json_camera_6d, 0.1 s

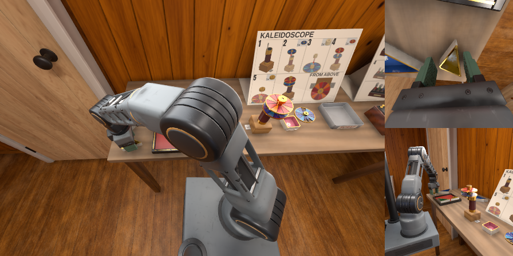R -242 52 609, 1 54 84, 36 78 -51, 54. Base. Head 1 57. Camera 568, 0 -54 -84
{"arm": {"position": [-0.242, 0.052, 0.609], "rotation": [0.934, -0.304, 0.187, 0.357, 0.784, -0.507], "gripper": 0.054}, "base": [0.000, 0.000, 0.000], "head": [0.020, 0.997]}

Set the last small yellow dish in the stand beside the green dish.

{"arm": {"position": [-0.242, 0.052, 0.609], "rotation": [0.934, -0.304, 0.187, 0.357, 0.784, -0.507], "gripper": 0.014}, "base": [0.000, 0.000, 0.000], "head": [0.021, 0.996]}
